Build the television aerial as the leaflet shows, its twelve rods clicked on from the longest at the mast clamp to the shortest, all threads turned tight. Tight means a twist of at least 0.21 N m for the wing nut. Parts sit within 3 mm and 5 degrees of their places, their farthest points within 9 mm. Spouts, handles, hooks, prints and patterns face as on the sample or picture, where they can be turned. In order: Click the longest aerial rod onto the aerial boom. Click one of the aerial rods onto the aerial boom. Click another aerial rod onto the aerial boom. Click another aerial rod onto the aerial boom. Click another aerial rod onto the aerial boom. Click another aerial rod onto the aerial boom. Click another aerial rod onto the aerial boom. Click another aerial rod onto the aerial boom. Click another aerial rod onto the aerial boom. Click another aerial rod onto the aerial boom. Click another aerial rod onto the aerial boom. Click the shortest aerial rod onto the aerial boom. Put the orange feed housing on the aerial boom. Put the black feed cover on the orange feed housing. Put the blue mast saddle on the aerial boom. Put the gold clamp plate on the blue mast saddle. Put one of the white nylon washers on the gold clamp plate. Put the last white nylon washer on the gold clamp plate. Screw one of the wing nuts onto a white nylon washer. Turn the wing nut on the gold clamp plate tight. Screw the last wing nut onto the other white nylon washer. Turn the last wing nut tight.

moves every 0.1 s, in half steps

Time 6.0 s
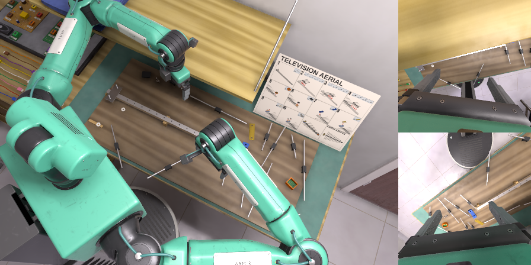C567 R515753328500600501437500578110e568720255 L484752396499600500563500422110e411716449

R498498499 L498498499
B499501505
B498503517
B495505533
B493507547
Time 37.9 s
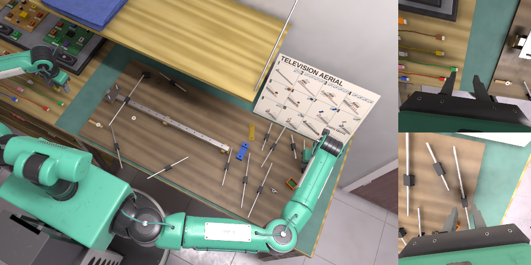C567 R620822347500600501599500488032e566764272 L364812426500600500589500455040e276762396

R498514499
R498528499
R498538499
R497540498
R497532498
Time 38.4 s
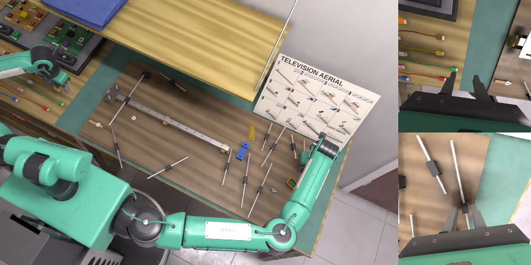C567 R620831347500600500599500488032e566766272 L364812426500600500589500455040e276762396

R499522497
R499512497
hold
hold
hold
R498498499498500499468
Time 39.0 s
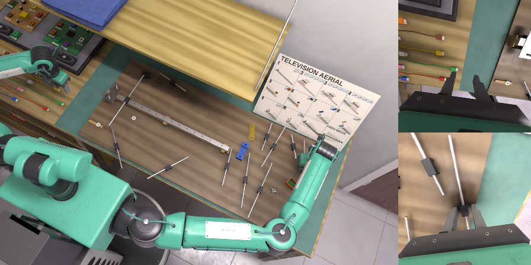C567 R620834347500600500599500488032e566767272 L364812426500600500589500455040e276762396

hold
hold
R498496499
hold
hold
R498498499
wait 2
R498486499
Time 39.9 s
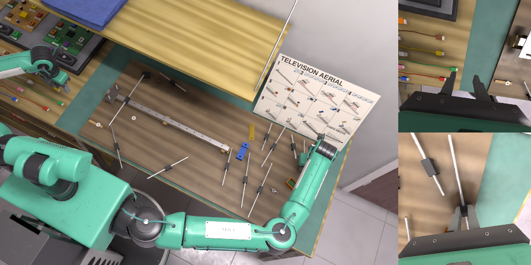C567 R620834347500600500599500488015e566767272 L364812426500600500589500455040e276762396

R496472499
R485450504
R468438512499500502500
R437442525499502502500
R410458536496506502500
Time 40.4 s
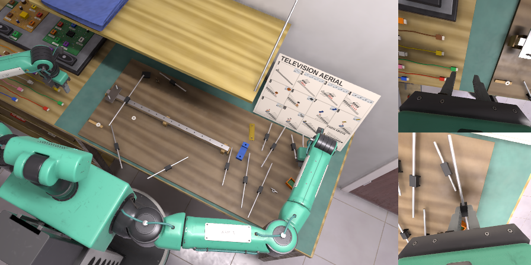C567 R614822350500600499599500487015e566764270 L364812426500600500589500455040e276762396

R396474538496506502500
R392484540496506502500e502490511 Le502502504
R394492541496506502500
R393496543496506502500
R391500542498506503500
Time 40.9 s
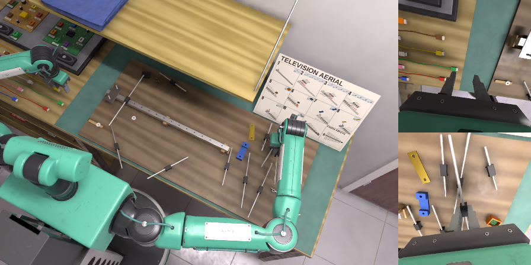C567 R586818361499600496598500481015e566763273 L364812426500600500589500455040e276763396

R392498540498506503500
R392498540496506502500
R395498540496506502500e499496550 Le503502502
R394498541496506502500e498494557
R394498541496506502500e496496563
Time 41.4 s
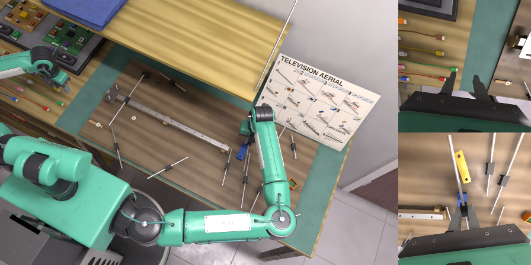C567 R558818373497600493597501476015e566762284 L364812426500600500589500455040e276763396

R394498539496504502500
R394498539496504502500
R395498540496506502500
R394498541496506502500
R394498541496506502500e479496580
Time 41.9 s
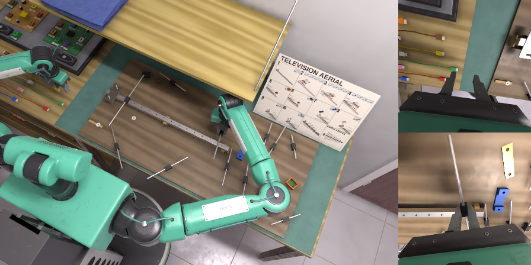C567 R529818384495599489596502471015e564763302 L364812426500600500589500455040e276763396

R395498540496506502500 Le502496504
R395498540497506501500
R395498540497506501500
R395500540496506502500
R395498540496506502500
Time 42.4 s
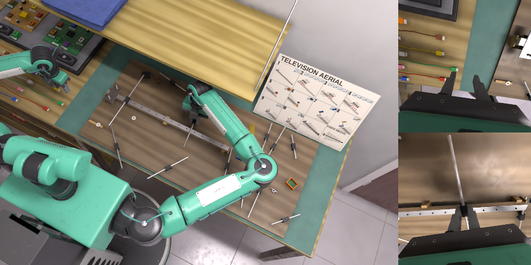C567 R501818395493599485594501466015e555762325 L364812426500600500589500455040e276763396

R395498540497506501500
R395498540497506501500
R395498540499504502500
R397498541499506502500
R398498539496506502500
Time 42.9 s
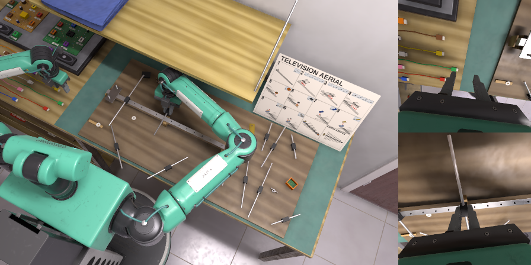C567 R473818407492598483592501461015e539763347 L364812426500600500589500455040e276763396

R398498539496506502500
R402500537497504501500
R409500534497504501500
R422502529499504502500
R434502522499504502500
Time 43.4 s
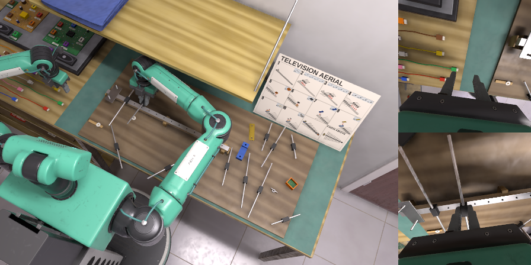C567 R448819417490597479590500457015e520764363 L364812426500600500589500455040e276763396

R449504518500504500500
R459506513500502500500
R477508506
R492508502
R500506500
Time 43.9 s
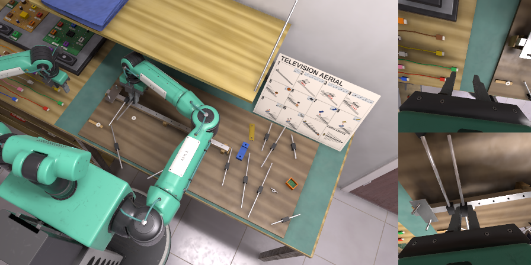C567 R439821420490597479589500455015e512765368 L364812426500600500589500455040e276763396

hold
hold
hold
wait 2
R503498495
R505498493
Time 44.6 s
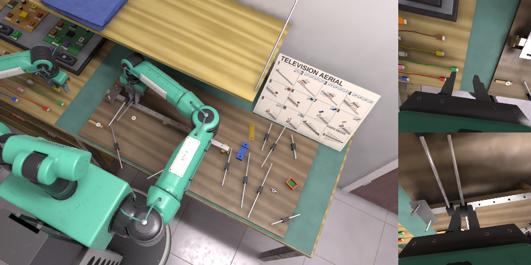C567 R439821420490597479589500455015e512766367 L364812426500600500589500455040e276763396

hold
hold
hold
R499506497
R499514497
R496512492
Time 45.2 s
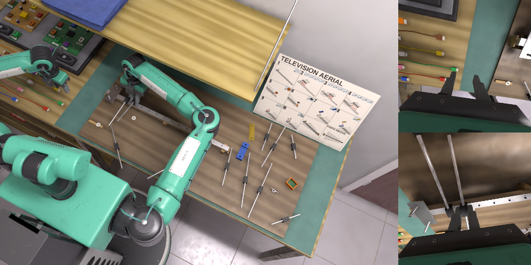C567 R439823420490597479589500455015e512767367 L364812426500600500589500455040e276763396

R495504487
R496500488512500493500
R500500493522500489500
R499500494528500488500
R501504496526500486500e504476498
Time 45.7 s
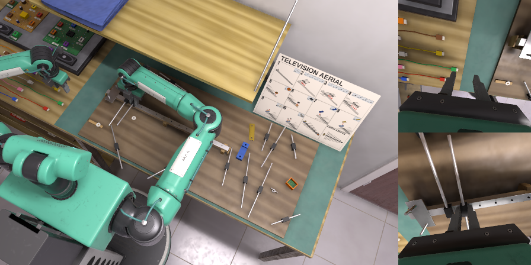C567 R438824418496600493589500455015e514764366 L364812426500600500589500455040e276763396

R501510498516500491500
R503518499
R503522499
R503528499
R503528499
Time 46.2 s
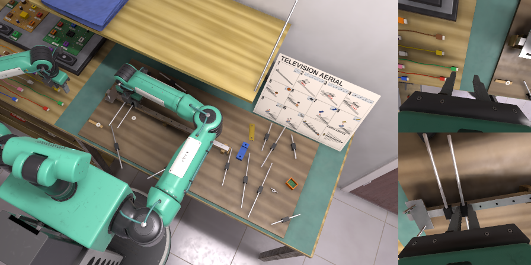C567 R438825418500600500589500455015e514762366 L364812425500600500589500455040e276763396

R503526499
R503516499
R503504499
R503494499
R503488499
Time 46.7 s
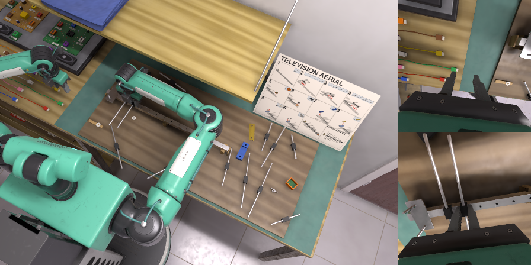C567 R438825419499600499589500455015e514762366 L364813426500600500589500455040e276763396

R502486497
hold
hold
R501496498
R501498498
R501502498
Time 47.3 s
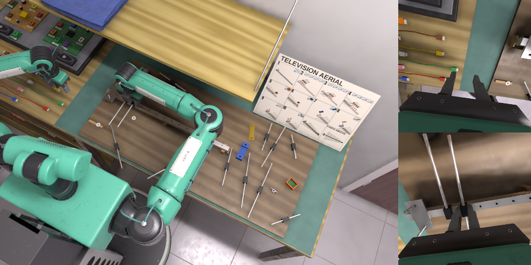C567 R438824419499600500589501455015e515762366 L364812426500600500589500455040e276763396

R501508498501500498511
R501506498
hold
hold
hold
R502488497
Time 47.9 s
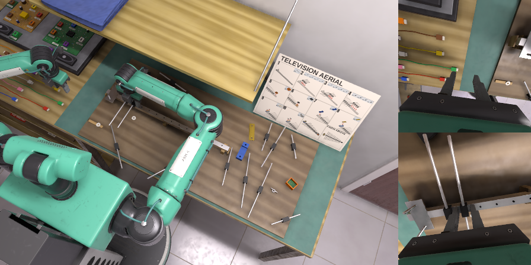C567 R438825419500600500589500455026e514762366 L364812426500600500589500455040e276763396

R505474493
R522460481
R544454467500500500506
R570464451
R586478438
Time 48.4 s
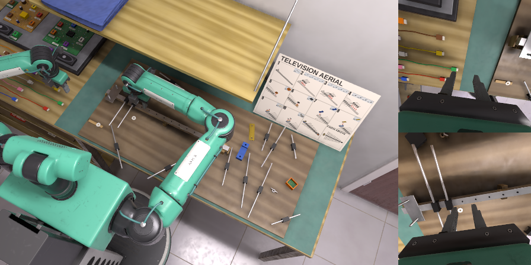C567 R449816411500600500589500455032e524757360 L364812426500600500589500455040e276763396

R593488431
R593494431
R593498431498502499500
R595500432e574494413
R595498432
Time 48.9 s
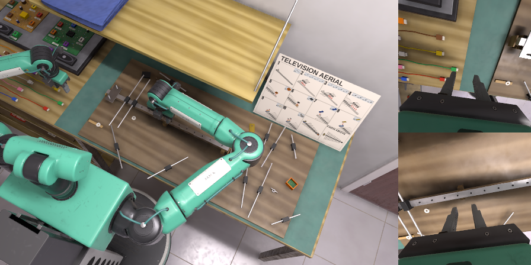C567 R474815393500600500589500454032e546756339 L364812426500600500589500455040e276763396

R593498431
R593500431
R594500433
R594498433
R595498432
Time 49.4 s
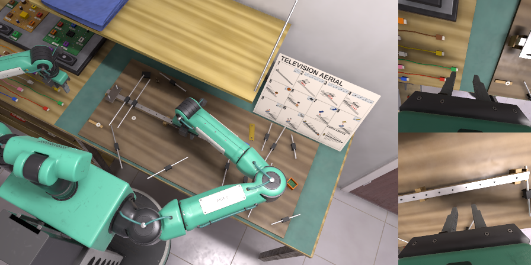C567 R499815376500600500589500454032e561757311 L364812426500600500589500455040e276763396

R593498431500500500500e531502381
R592498432e521504384
R594498433e514506384
R594500433e507506384
R592500432 Le502496504
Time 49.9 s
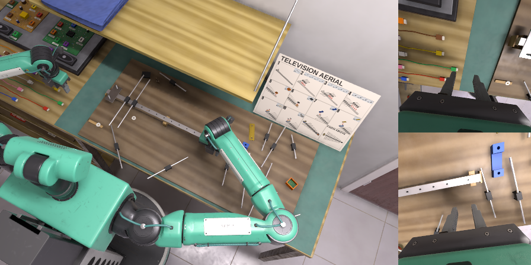C567 R525816358500600500589500455032e566759278 L364812426500600500589500455040e276763396

R592498432
R594498433500502500500
R592500432
R591498434
R592498432
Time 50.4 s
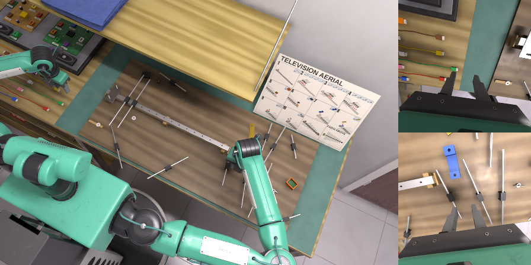C567 R549815340500600500589500454032e563761251 L364812426500600500589500455040e276762396

R594502433
R590506436
R581516442
R567522451
R540524469
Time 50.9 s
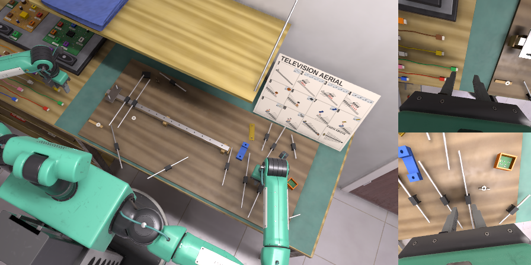C567 R571819326500600500589500454032e556763235 L364812426500600500589500455040e276763396

R517522485
R506512495
hold
R498498499
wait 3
R497498501
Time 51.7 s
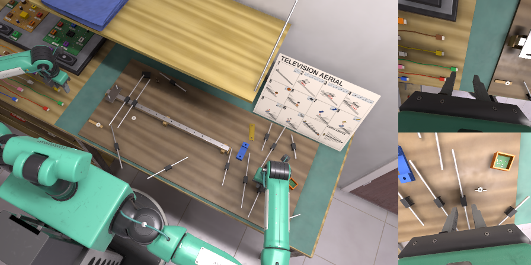C567 R572822325500600500589500454032e556763233 L364812426500600500589500455040e276763396

R496498502
hold
hold
hold
R498506499
R498516499
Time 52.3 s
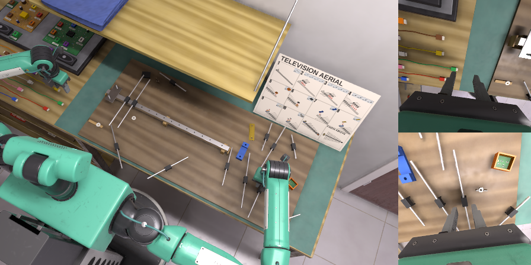C567 R572822325500600500589500454032e556763234 L364812426500600500589500455040e276762396

R500530500
R500538500
R498538499
R498532499
R498522499
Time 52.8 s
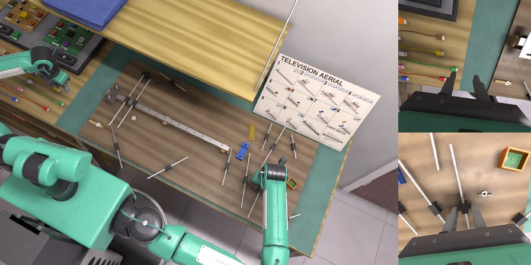C567 R572832325500600500589500454032e557763235 L364812426500600500589500455040e276762396

R498514499
hold
hold
R498498499500500500468
hold
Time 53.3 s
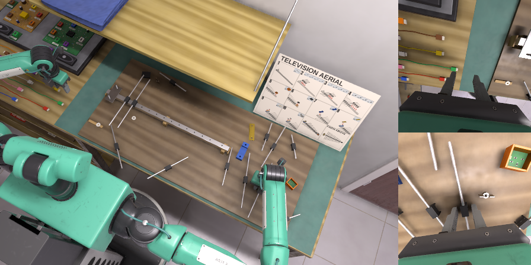C567 R572834325500600500589500454032e557763235 L364812426500600500589500455040e276762396

hold
hold
hold
hold
R498486499
R497474501
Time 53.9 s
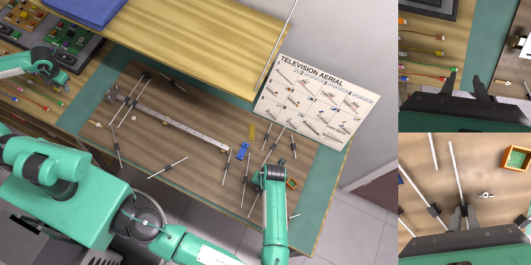C567 R572832325500600500589500454015e557763235 L364812426500600500589500455040e276763396

R487454508
R473440518499500502500
R449444535
R426458551496500502500
R415472561494500501500
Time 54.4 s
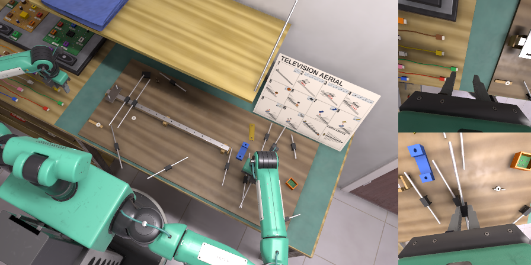C567 R560820334499600498589500454015e559763241 L364812426500600500589500455040e276763396

R411484563495500504500
R408492563495500504500
R409496562496500502500
R408498563496498502500
R410500564496500502500e514476604 Le502502501
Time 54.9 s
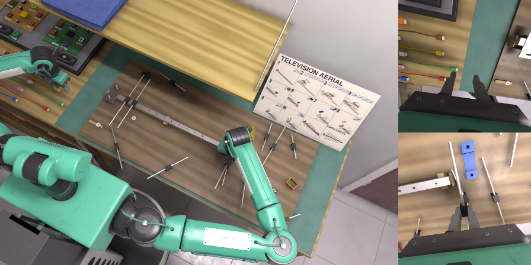C567 R536819352497600493589500454015e565763264 L364812426500600500589500455040e276762396

R410500564496500502500e509468608
R411496563496500502500
R409498562
R411498563498500503500
R411498563497500505500
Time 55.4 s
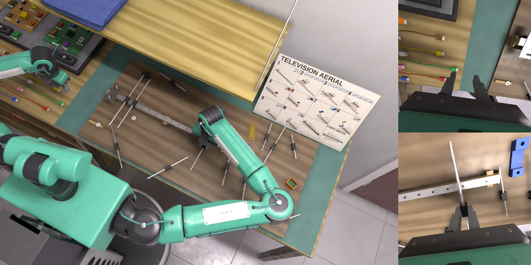C567 R512819369495599490589500454015e565759294 L364812426500600500589500455040e276764396

R411498563495500504500
R411498563496500502500e465494614
R409500562496500502500e460492608 Le502490504
R409498562
R411498563498498503500
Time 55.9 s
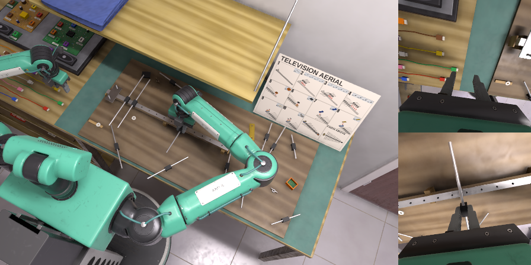C567 R488819386493599485589500454015e556758323 L364812426500600500589500455040e276762396

R411500563498498503500
R411498563496500502500
R411498563496500502500
R412498561
R418500556498500503500
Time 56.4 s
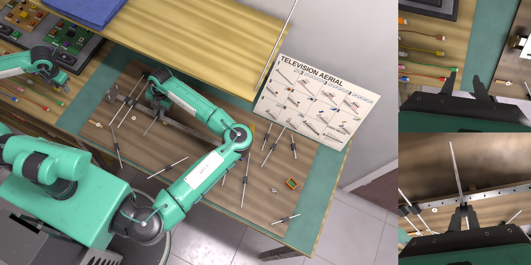C567 R464819404491598481589499455015e538760348 L364812426500600500589500455040e276762396

R426500551
R435502545499500502500
R445502538499500502500
R456504528499500502500
R468506522
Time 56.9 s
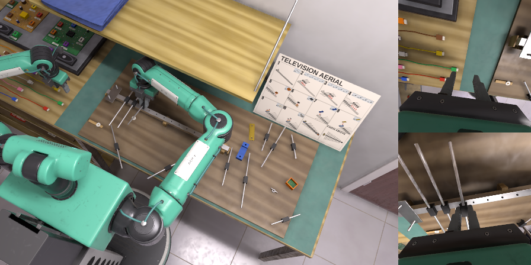C567 R449820414490597479589500455015e522761361 L364812426500600500589500455040e276762396

R482508512
R493508503
hold
R501500498
hold
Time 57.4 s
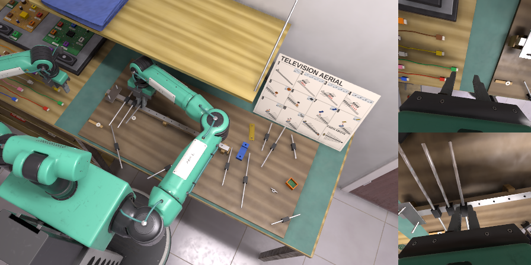C567 R447821416490597479589500455015e520762363 L364812426500600500589500455040e276762396

hold
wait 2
R503498495
R505498493
hold
hold
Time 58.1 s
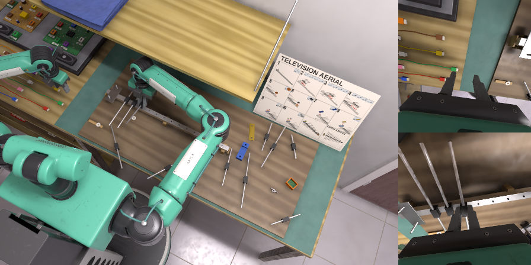C567 R447821415490597479589500455015e520762363 L364812426500600500589500455040e276762396

hold
R498508499499500502500
R498518499
R496514492500498500500
R495504487503498499500
R496500488512500493500
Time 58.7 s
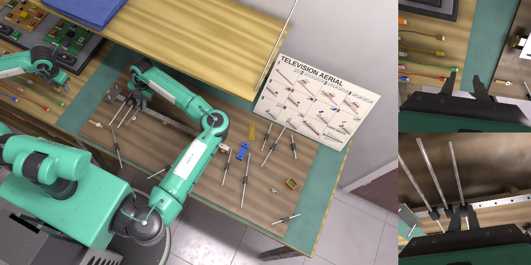C567 R446824415490597480590500456015e520764363 L364812426500600500589500455040e276762396

R498500492522500489500
R499502494526500486500e505474496
R501504496525500488500
R499512497516500491500
R501518498
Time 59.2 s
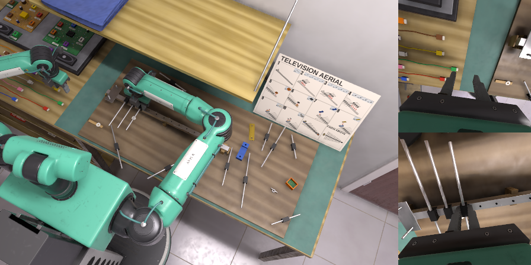C567 R446825414500600500589500455015e522758362 L364812426500600500589500455040e276763396

R501526498
R501532498
R501532498
hold
R501520498
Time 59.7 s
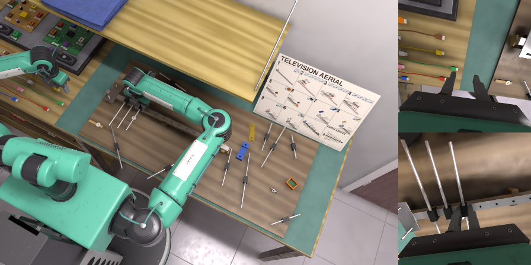C567 R446825414500600500589500455015e522759362 L364812425500600500589500455040e276763396

R501508498
R501498498
R501492498
R501490498
hold
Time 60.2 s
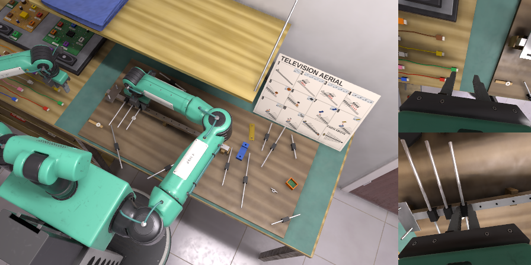C567 R446825415500600500590500455015e522759362 L364812426500600500589500455040e276763396

hold
hold
R501502498
R501508498500500500511
hold
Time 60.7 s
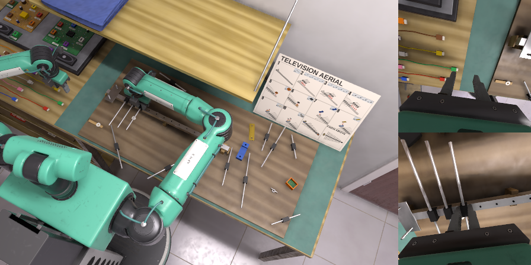C567 R446825415500600500590500455023e522759362 L364812426500600500589500455040e276763396

hold
R501500496
R501498496
R502488497
R506476495
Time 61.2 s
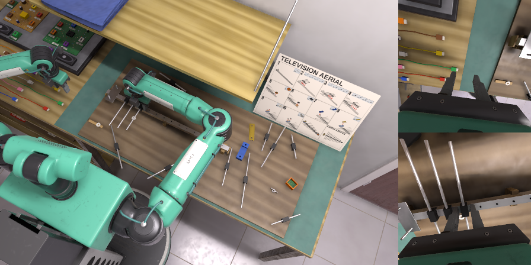C567 R446825414500600500589500455026e522759361 L364812426500600500589500455040e276763396

R522466481500498500500
R544462467500496500506
R568472450500496500500
R583486438500496500500
R592496432500494500500
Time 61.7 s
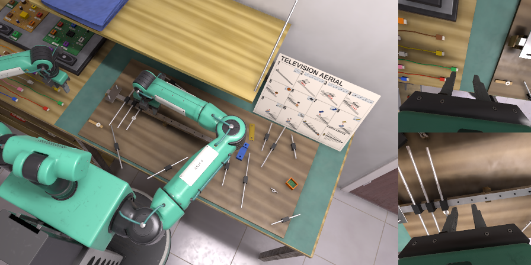C567 R460818405500600500591500458032e535755351 L364812426500600500589500455040e276763396

R592498432499494502500e576498417
R591500431497494501500e568494415
R590500433498494499500
R591500434500494500500
R591498434500494500500
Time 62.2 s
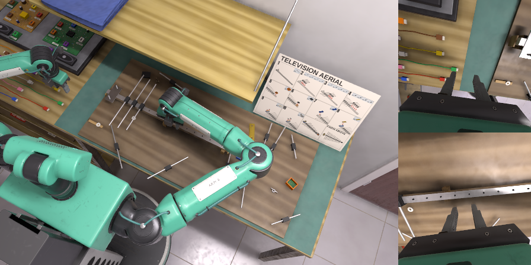C567 R484818388500600500593500463032e554754327 L364812426500600500589500455040e276763396

R592498432500494500500
R592498432498494499500
R591498434498494499500
R590498433500494500500e527504386
R591500434500494500500e520502385 Le504496505
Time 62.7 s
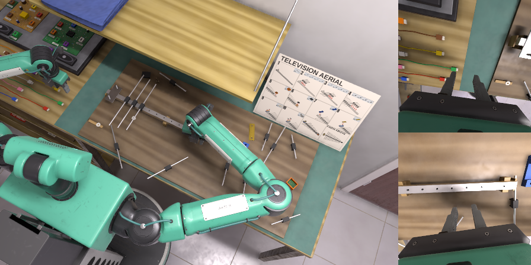C567 R508818370500600500595500469032e565756296 L364812426500600500589500455040e276763396

R591498434500494500500
R591498434500494500500
R590500433498494499500
R588500435498494499500
R588500435500494500500
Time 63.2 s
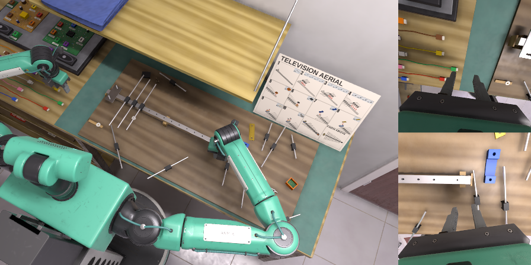C567 R533818353500600500597500474032e566759266 L364812426500600500589500455040e276762396

R591498434500494500500
R590500436500494500500
R578506442500494500500
R564512452
R540516469499496497500
